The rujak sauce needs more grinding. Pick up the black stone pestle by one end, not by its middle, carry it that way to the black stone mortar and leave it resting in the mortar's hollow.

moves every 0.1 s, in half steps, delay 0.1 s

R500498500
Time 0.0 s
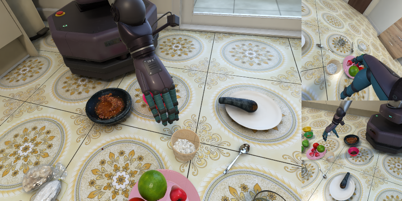C547 R501593333500600500545500411096t515488623i521606624m504606625r487607622l472604602e463469402

hold
Ri501500500r500489501l500498501
Ri502500500m501500500r500458494l502476507
Rm502500500r502436467l506446496
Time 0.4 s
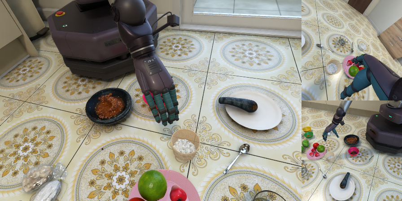C547 R501592333500600500545500411096t515488623i522605624m504606625r487592623l472598605e463469402

Rm502500500r503448447l507438468
Ri501500500r502477454l504461454
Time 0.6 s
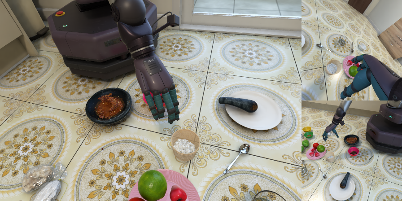C547 R501592333500600500545500411096t515488623i523605624m505606625r488551604l476565606e463469402

Rr501496475l502488462
Rr500500493l500501483
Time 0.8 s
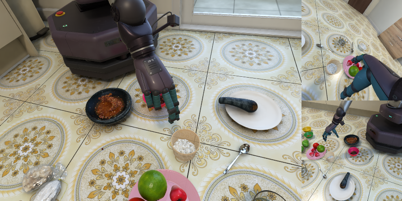C547 R501592333500600500545500411096t515488623i524605624m506606625r490541570l478539566e463469402

Rr500500498
R500504500r500500498
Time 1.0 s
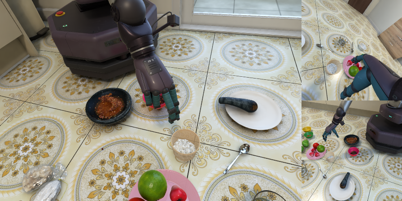C547 R501592333500600500545500411096t515488623i524605624m506606625r490540568l478539561e463469402

R500518500l501500499e500520498
R500538500e502538498
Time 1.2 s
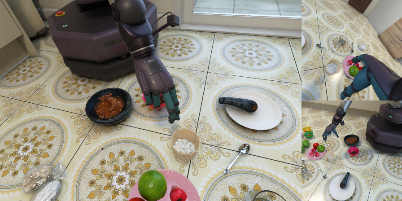C547 R501593333500600500545500411096t515488623i524605624m506606625r490540567l478539561e463470402

R498554502e502554498
R498560502e502560498
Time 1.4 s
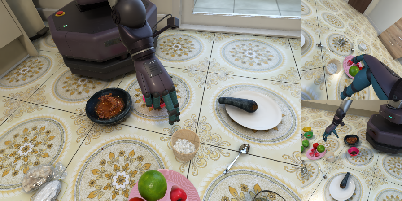C547 R501596333500600500545500411096t515488623i524605624m506606625r490540566l479539560e463473402

R498556502e500558500
R500542500e496548502
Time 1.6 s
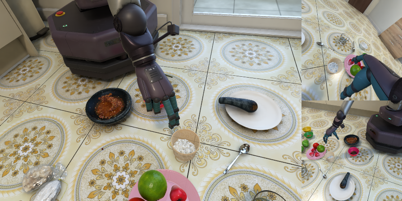C547 R501601333500600500545500411096t515488623i524605624m506606625r490540566l479539560e463478402

hold
hold
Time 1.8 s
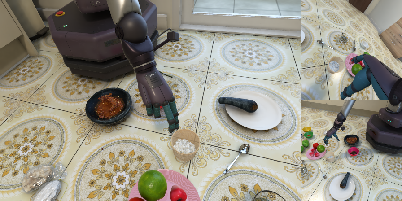C547 R501604333500600500545500411096t515488623i524605624m506606625r490540566l479539560e463481402

hold
hold
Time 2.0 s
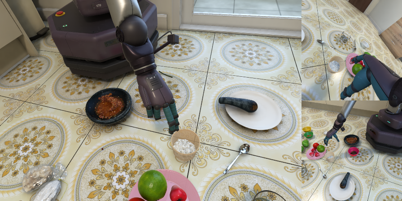C547 R501605333500600500545500411096t515488623i524605624m506606625r490540566l479539560e463481402

hold
R527500512502508498500t500510501i500486501m500489500
R559502524504516494500t500512501i500485501m500488500
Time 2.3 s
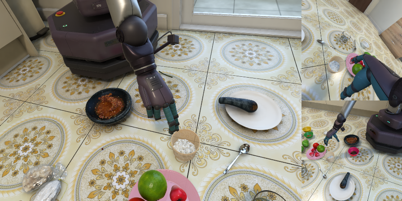C547 R501605333500600500545500411096t515488623i524605624m506606625r490540566l479539560e464482402

R596506538506526492500t500513501i500487500m500488500
R619508547507532490500i500496500m500495500
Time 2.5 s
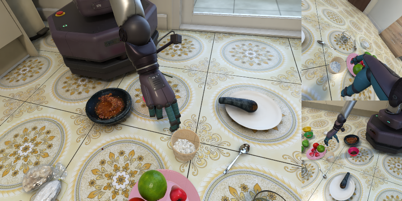C547 R506605335501600502541501409081t515498624i524592626m506596625r490540566l479539560e471482405

R635508554507536488500t500506500i500498500m500495500
R641506557507538488500t500501500m500499500
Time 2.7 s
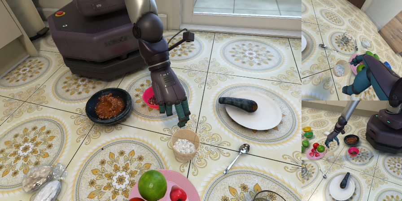C547 R515606339504600504533502406075t515502624i524590625m506593625r490540566l479539560e483484411

R645506557509540487500t500511500i500494500m500495500r500500499l500500499
R645508557509540487500t500502500i500499500m500497500r500501500
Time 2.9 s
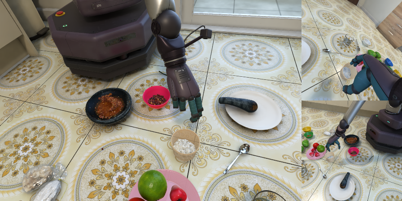C547 R529607344509599505521504402070t515505624i524588625m506591625r490540566l479539560e494487419

R645508557509540487500t500513500i500494500m500493499r500500499l500500499
R645508559509540489500t500496500i500502500m500499500r500500501l500500501
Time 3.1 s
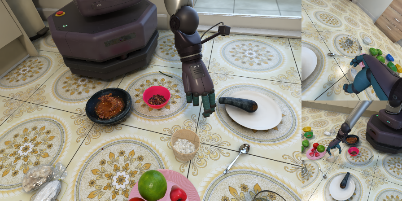C547 R538608347512599507513505401064t515509625i524586625m506589625r490540566l479539559e503491427

R645508559509538489500t500496500
R645512559509538489500i500504500
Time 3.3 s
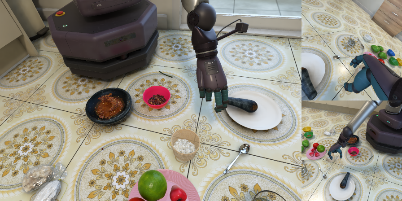C547 R549608352516598508502507400061t515510625i524585626m506586625r490540566l479539560e511496435

R643520559509538487500
R639532559509540487500l500500499
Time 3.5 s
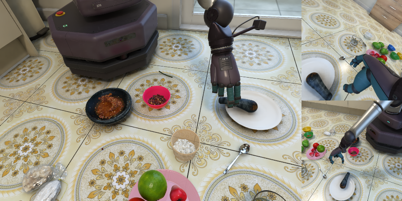C547 R560609356520598508492510401067t515506625i524588626m506588625r490540567l479539560e516503441

R627556554509540487500
R611578547509538489500
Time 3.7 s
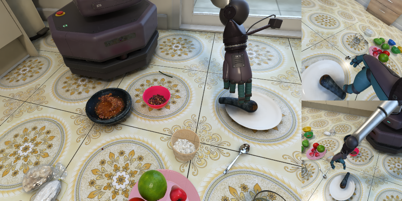C547 R571612360524597508482513402068t515505625i524588626m506588625r490540567l478539560e520511445

R580592537507528490500
R551590523
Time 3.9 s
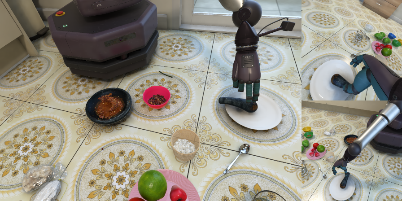C547 R580618364528596508473516405068t515505625i524588626m506588625r490540567l478539559e522522445

R525566514
hold
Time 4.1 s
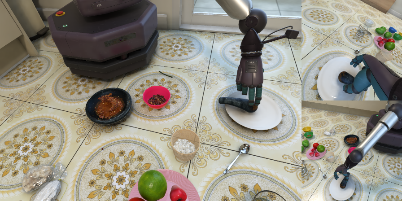C547 R584625366529595508469517407068t515505625i524588626m506588625r490540567l478539559e522529444

hold
hold
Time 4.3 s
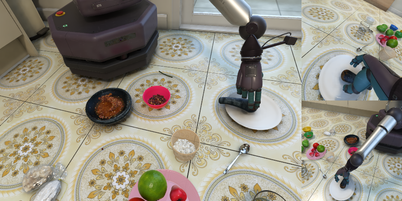C547 R585628366530595508468517407068t515505625i524588626m506588625r490540567l478539559e522531444

hold
hold
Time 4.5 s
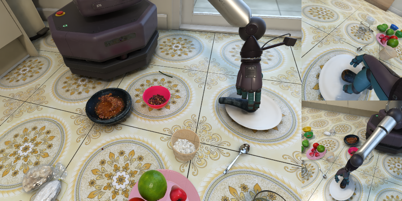C547 R585629366530595508469517407068t515505625i524588626m506588625r490540567l478539559e522531444

hold
hold
R500496500
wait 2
R500516498t500504500i500496500m500495500
R500534498
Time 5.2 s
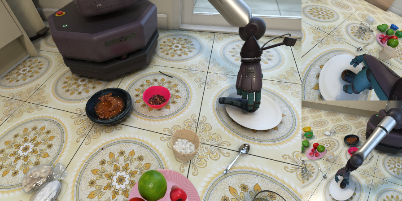C547 R585628366530595508469517407068t515505625i524588626m506588625r490540567l478539559e522531444

R498554500500502500500t500504500i500496500m500495500
R500560500t500504500i500495500m500495500
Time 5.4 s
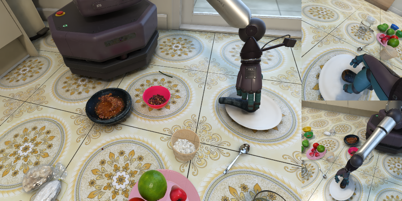C547 R585631366530595508468517407061t515508625i524585626m506584625r490540567l478539559e521535443

R500556502t500504500m500495500
R500546500t500504500i500495500m500495500
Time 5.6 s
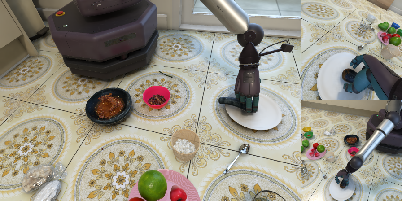C547 R585636366530595507468517407057t515510625i524582626m506581625r490540567l478539559e521539442

R498530500t500504500i500495500m500495500
Rt500504500i500495500m500495500
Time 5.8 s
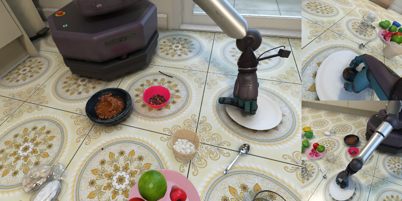C547 R585640366530595507468517407050t515513625i524579626m506577625r490540566l478539559e520542441

Rt500504500i500495500m500495500
Rt500504500i500495500m500495500r500500501
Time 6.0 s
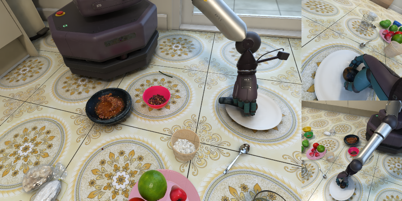C547 R585641366530595507468517407046t515515625i524577626m506575626r490540565l478539559e520542441

Rt500499500i500495500m501500500
Rt500501500i500499500m500499500
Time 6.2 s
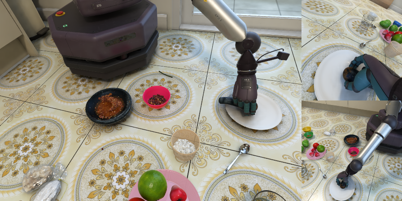C547 R585641366530595507468517407044t515515625i524574626m506574626r490540565l478539559e520543441

Rt501517497i499493498m500492497r500501500l501500499
Rt503534491i499485496m499484494r500501498l501500497
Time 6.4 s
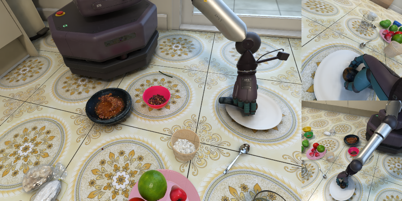C547 R585641366530595507468517407043t515515625i524573625m506573625r490540564l478539559e520543441

Rt504545484i498479494m499479492r500500497
Rr500500497
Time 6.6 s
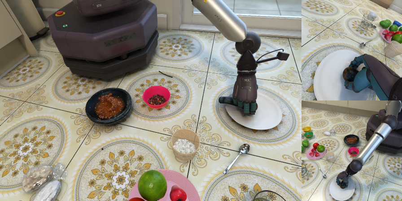C547 R585641366530595507468517407040t516517624i524572625m506572625r490540563l479539557e520543441

Rt503544484i497478494m500479492r500500497l501500498
Rr500500497l501501498
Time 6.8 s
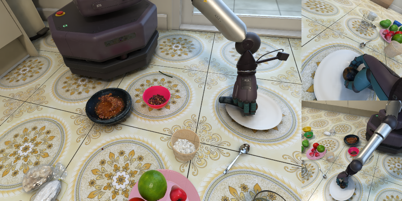C547 R585641366530595507468517407040t516518624i524572625m505572625r490540561l479539556e520543441

R500500502l500501498
R500490502r500501497l500500498
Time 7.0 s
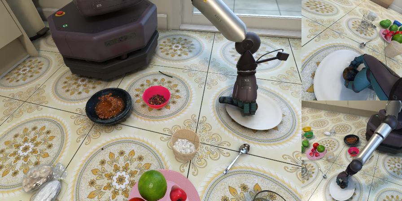C547 R585641366530595507468517407040t516518624i523572625m506572625r490540559l479540554e520543441

R500476502l500500498
R500452502t503540486i498479494m500480493l500501498
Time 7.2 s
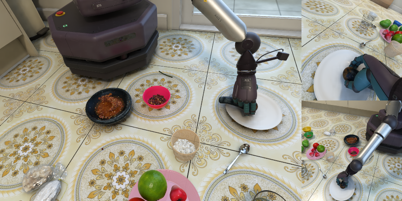C547 R585640366530595507468517407040t515518624i523573625m506572625r491541558l479540553e520542441

R500426500t502533490i498483496m500483495r499501498l500501498
R494402500t503537488i498481495m499481493
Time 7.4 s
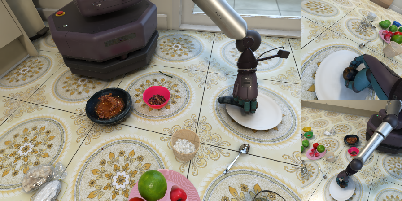C547 R585636366530595507468517407040t515518624i524573625m507573626r490541557l479541552e521538443

R488386499t504541485i497479494m499478491r499501499l500501499
R484384501t504543484i497477493m499477490r500502499
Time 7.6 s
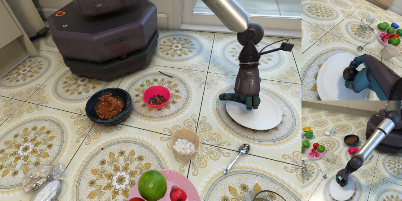C547 R584626366530595507468517407040t515518624i524573625m506573626r490542556l478541551e522530444

R482396501
R486428501
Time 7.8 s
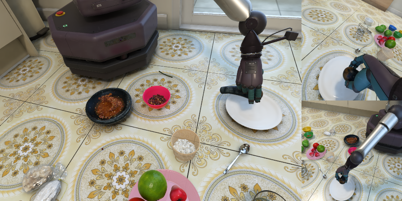C547 R583620366530595507468517407040t515518624i523573625m506573626r490543556l478542551e522522446

R492458502
hold
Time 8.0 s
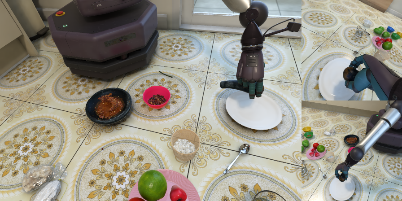C547 R582616366530595507468517407040t515518624i523573625m506573626r490543556l478542551e522518447

hold
hold
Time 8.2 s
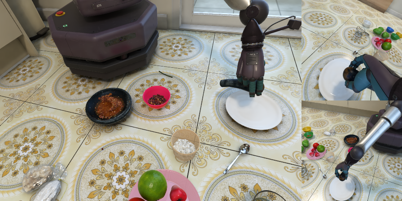C547 R582615366530595507468517407040t515518624i523573625m506573626r490543556l478542551e522518447

hold
R470494502500500502500
R438494502
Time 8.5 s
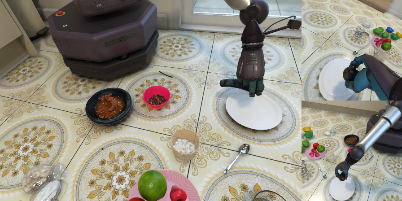C547 R582615366530595507468517407040t515518624i523573625m506573626r490543556l478542551e522517447

R402492504
R377492504
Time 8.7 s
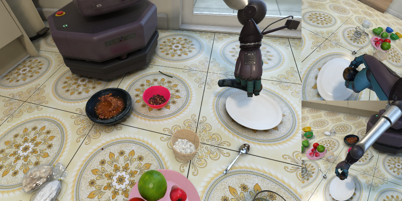C547 R577615366530595507468517407040t515518624i523573625m506573626r490543556l478542551e521513449

R363492508
R355492507
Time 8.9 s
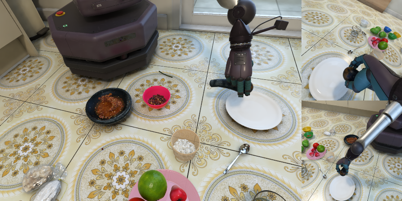C547 R568615366530595507468517407040t515518624i523573625m506573626r490543556l478542551e520506449

R351490507
R349490507
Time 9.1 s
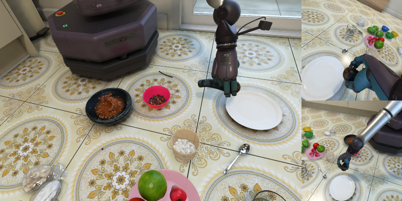C547 R556614367530595507468517407040t515518624i523573625m506573626r490543556l478542551e517500448

R347490507
R349492507
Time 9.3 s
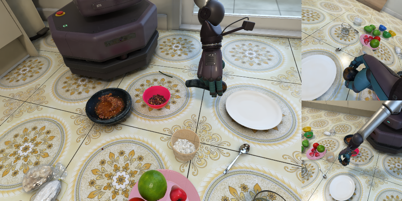C547 R545614367530595507468517407040t514518624i523573625m506573626r490543556l478542551e514494446

R349492507
R349492507
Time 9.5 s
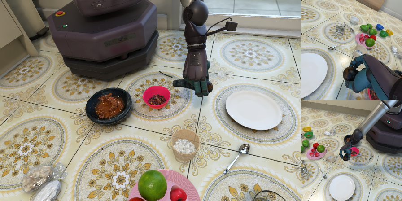C547 R530613368530595507468517407040t514518624i523573625m506573626r490543556l478542551e510489442

R349490507
R349490507502500502500
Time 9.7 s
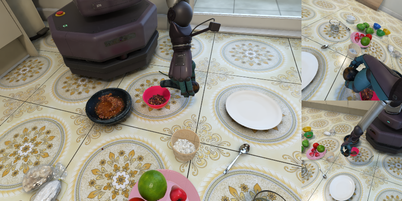C547 R522613368530595507468517407040t514518624i523572625m506573626r490543556l478542551e505484437

R349490507
R349492507
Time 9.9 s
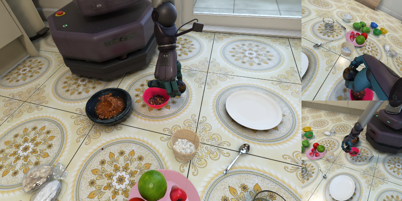C547 R510612369529595507468517407040t514518624i523573625m506573626r490543556l478542551e498480431

R351492507e408466426
R351492507e404472430
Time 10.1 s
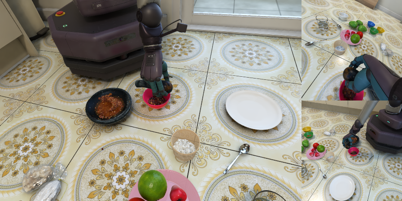C547 R498612369529595507468517407040t514518624i523572625m506573626r490543556l478542551e491477425

R351492507e400476432
R351496507e394484431
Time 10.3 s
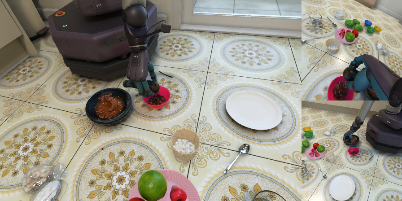C547 R487612369529595507468517407040t514518624i523572625m506573626r490543556l478542551e484475420

R353510507e396500427
R359528507t506543484e403522424
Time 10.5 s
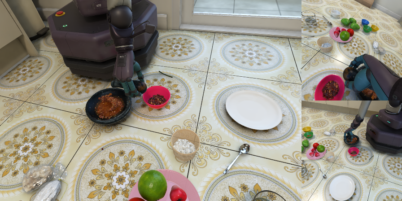C547 R475612370529595508468517407040t514518624i523572625m506573626r490543556l478542551e476474414

R381560507e431558418
R405588506e453590413
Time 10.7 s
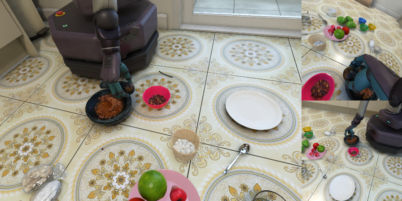C547 R462615370529595508468517407040t515518624i523573625m506572626r490543556l478542551e469477408

R440602504e481608421
R464602502e500608434
